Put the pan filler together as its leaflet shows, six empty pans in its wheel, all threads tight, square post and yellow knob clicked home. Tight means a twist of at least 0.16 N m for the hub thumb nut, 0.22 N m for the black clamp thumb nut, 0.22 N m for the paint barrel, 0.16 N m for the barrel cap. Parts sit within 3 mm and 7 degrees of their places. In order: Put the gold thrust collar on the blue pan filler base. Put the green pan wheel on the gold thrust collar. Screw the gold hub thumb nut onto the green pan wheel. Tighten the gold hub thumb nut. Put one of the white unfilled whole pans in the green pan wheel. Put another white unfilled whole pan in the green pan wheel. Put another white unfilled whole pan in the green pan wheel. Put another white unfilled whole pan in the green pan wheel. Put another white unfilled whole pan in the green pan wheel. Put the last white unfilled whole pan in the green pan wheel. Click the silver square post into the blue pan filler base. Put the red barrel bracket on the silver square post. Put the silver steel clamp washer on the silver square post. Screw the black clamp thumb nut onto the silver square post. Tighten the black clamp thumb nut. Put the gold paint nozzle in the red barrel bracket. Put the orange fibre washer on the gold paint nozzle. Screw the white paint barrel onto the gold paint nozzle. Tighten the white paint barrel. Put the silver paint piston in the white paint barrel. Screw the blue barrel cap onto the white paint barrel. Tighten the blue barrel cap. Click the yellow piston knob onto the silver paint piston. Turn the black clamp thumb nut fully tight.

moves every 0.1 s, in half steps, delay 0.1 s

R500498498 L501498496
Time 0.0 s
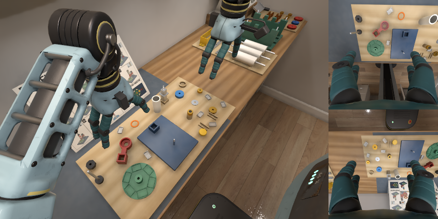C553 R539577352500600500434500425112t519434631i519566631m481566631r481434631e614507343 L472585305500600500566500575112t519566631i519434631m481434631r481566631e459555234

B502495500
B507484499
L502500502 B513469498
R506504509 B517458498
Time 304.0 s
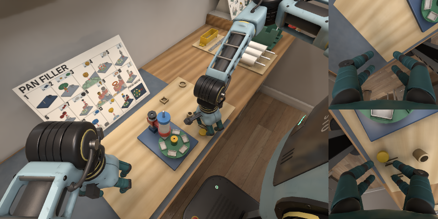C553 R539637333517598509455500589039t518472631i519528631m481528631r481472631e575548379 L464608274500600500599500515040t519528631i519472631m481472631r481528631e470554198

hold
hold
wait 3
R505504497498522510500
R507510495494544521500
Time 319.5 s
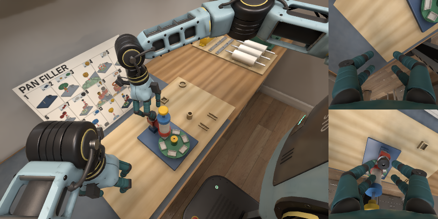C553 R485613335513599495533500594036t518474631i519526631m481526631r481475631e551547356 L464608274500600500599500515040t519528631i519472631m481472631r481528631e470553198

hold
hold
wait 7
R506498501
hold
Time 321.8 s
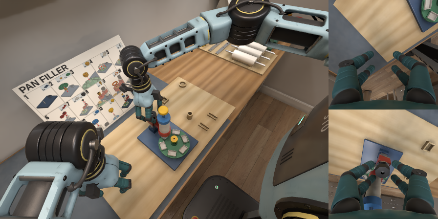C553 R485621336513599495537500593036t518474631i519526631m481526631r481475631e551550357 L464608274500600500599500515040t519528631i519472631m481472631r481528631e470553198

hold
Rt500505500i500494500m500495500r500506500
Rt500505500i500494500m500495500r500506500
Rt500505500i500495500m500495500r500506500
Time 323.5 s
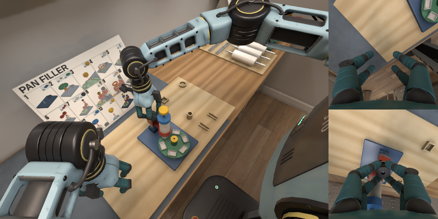C553 R485621336513599495536500593007t519488630i519511631m481510630r481489631e551550357 L464608274500600500599500515040t519528631i519472631m481472631r481528631e470553198

R502498500500492500500
R504496501500486500500
R504496501500486500500
Ri500476487m500480489r500524487
Rt499515493i500474486m500478488r500526485
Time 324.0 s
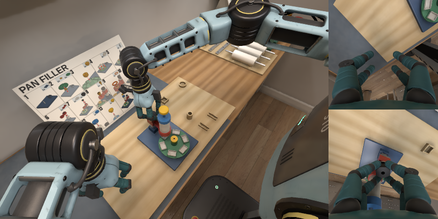C553 R485621336513599496531500595007t519488630i519511631m481510630r481489631e551550357 L464608274500600500599500515040t519528631i519472631m481472631r481528631e470553198

Rm500479488
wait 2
R504498501500496500500
R504498501500494500500
R504498501500494500500
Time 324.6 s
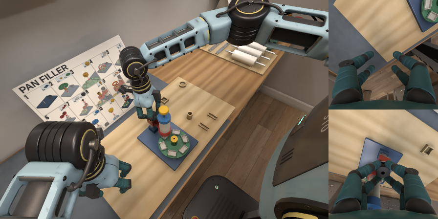C553 R485621336513599496529500596007t519488630i519511631m481509630r481489631e551550357 L464608274500600500599500515040t519528631i519472631m481472631r481528631e470553198

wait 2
R504502501
R504504501500500500500
R504506501
hold
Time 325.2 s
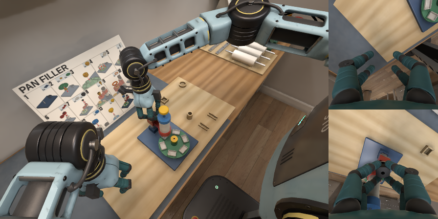C553 R485621336513599497528500596007t519489630i519511631m481509630r481489631e551550356 L464608274500600500599500515040t519528631i519472631m481472631r481528631e470553198

hold
R504498501
R504492501e497490495
hold
hold
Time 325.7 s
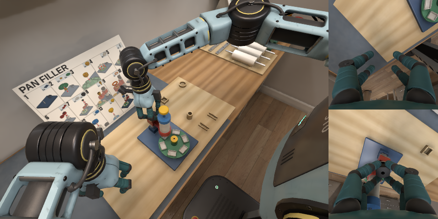C553 R485621336513599497528500596007t519489630i519511631m481509630r481489631e551550356 L464608274500600500599500515040t519528631i519472631m481472631r481528631e470554198

hold
hold
hold
hold
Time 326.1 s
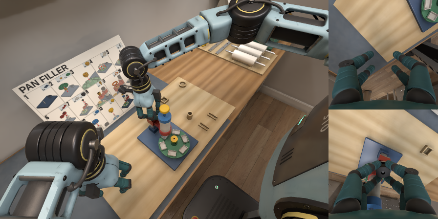C553 R485620336513599497528500596007t519488630i519511631m481510630r481489631e551549356 L464608274500600500599500515040t519528631i519472631m481472631r481528631e470554198

hold
R504500501498502500500
R504504501
R504508501500504500500
R504512501500504500500
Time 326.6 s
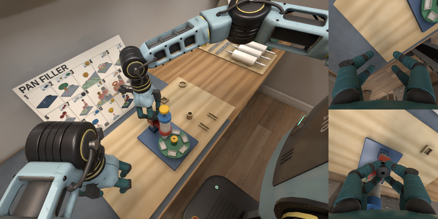C553 R485621336513599496529500596007t519488630i519511631m481510630r481489631e551549356 L464608274500600500599500515040t519528631i519472631m481472631r481528631e470553198

hold
hold
hold
R504500501
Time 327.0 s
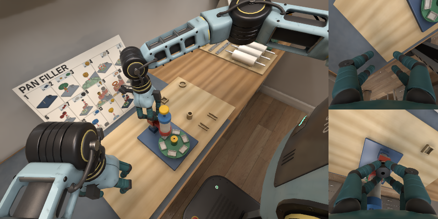C553 R485621336513599496530500595006t519488630i519511631m481510630r481489631e551550356 L464608273500600500599500515040t519528631i519472631m481472631r481528631e470553198

R504494501
R504492501
hold
hold
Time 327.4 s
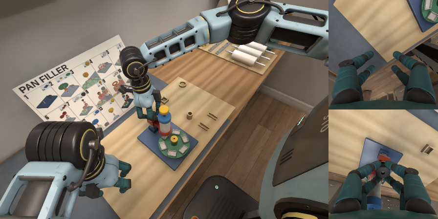C553 R485621336513599496530500595006t519488630i519511631m481510630r481489631e551549356 L464608274500600500599500515040t519528631i519472631m481472631r481528631e470554198

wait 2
R504496501
R504498501t499511495i501480490m501483491r501520490
Rt500504499i500493498m500494498r500507498
R504496501t500499500i500501500m500501500r500499500
Rt500497500i500503500m500503500r500497500
Rt500496499i500505499m500505499r500496499
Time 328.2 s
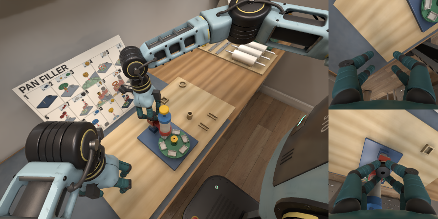C553 R485620336513599496530500595009t519487631i519512631m481511631r481488632e551549356 L464608274500600500599500515040t519528631i519472631m481472631r481528631e470553198

R504496501t500484500i500518499m500518500r500482499
R504490501t499481500i500518499m500518500r500481498
R504470501t500490500i500511500m500512500r500487499
R504446501t500498500m500504500r500496500
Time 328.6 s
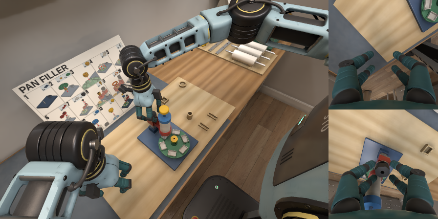C553 R485620336513599496530500595037t519472631i519526631m481525631r481474631e551549356 L464608274500600500599500515040t519528631i519472631m481472631r481528631e470554198

R502414500r500501501
R506392499t500500501r500500501
R515380505t500504500i500492499m500493499r500507499
R530386512502502502500t500501500i500499500m500500501r500501500
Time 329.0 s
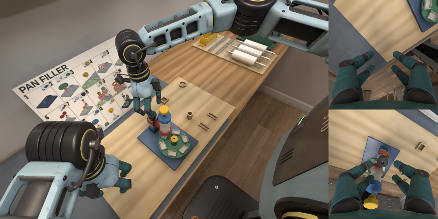C553 R485607336513599496530500595043t519470631i519530631m481529631r481470631e552543357 L464608274500600500599500515040t519528631i519472631m481472631r481528631e470554198

R563422530501502504500t500507499i500491499m500491499r500510498
R597460545501504504500t499500500i500502500m500502500r500499500
R619488556501504504500t500499500m500503500
R626496559501504504500i500504501r500496501e617482584
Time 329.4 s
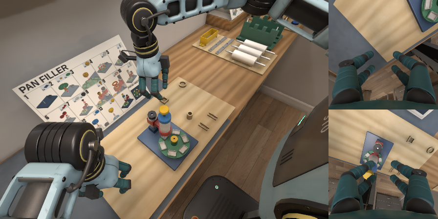C553 R494592340510599497531500595033t519475631i519524630m481524630r481476630e562534366 L464608274500600500599500515040t519528631i519472631m481472631r481528631e470554198

R627500557503504505500e622488573
R627500557503504505500e626492561
R627500557501504504500e632504552
R627502557501502504500e636510541
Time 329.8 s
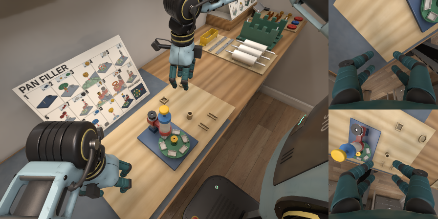C553 R515592350505600499534500594040t519472631i519528631m481528631r481472631e583531380 L464608274500600500599500515040t519528631i519472631m481472631r481528631e470554198

R627502557501502504500e641518530
R621508556501502504500e638524517
R593540542502504502500
R560574525
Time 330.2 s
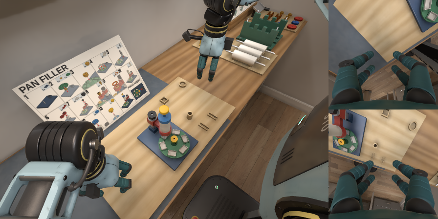C553 R537592360501600499535500594040t519472631i519528631m481528631r481472631e609534385 L464608274500600500599500515040t519528631i519472631m481472631r481528631e470554198

R530586511500502500500
R512574502
R504544499
hold
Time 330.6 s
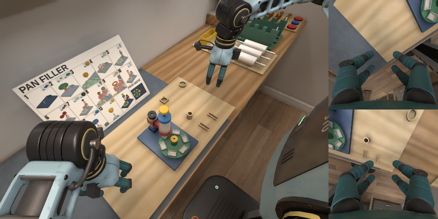C553 R544605364500600500536500593040t519472631i519528631m481528631r481472631e617540386 L464608274500600500599500515040t519528631i519472631m481472631r481528631e470554198

R502506498
R502500498
hold
hold
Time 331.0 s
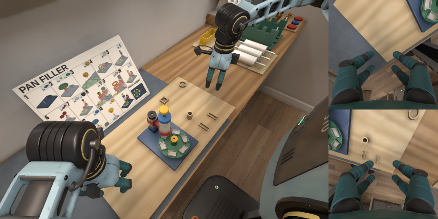C553 R544607364500600500536500593040t519472631i519528631m481528631r481472631e617541387 L464608274500600500599500515040t519528631i519472631m481472631r481528631e470554198

hold
hold
R500500498
hold
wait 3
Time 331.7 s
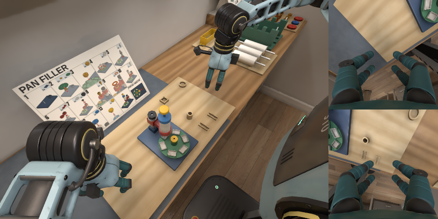C553 R544608363500600500536500593040t519472631i519528631m481528631r481472631e616541387 L464608274500600500599500515040t519528631i519472631m481472631r481528631e470554198

hold
hold
hold
hold
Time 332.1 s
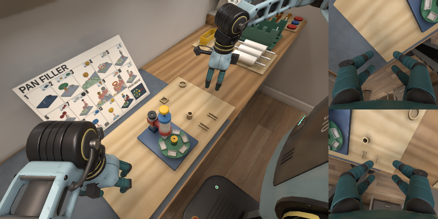C553 R544608363500600500536500593040t519472631i519528631m481528631r481472631e616541387 L464608274500600500599500515040t519528631i519472631m481472631r481528631e470554198

hold
hold
hold
hold
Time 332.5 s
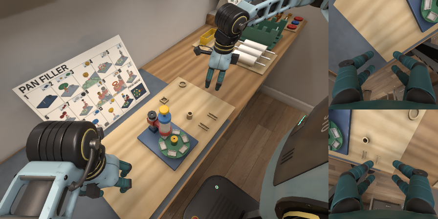C553 R544608363500600500536500593040t519472631i519528631m481528631r481472631e616541387 L464608274500600500599500515040t519528631i519472631m481472631r481528631e470554198

done
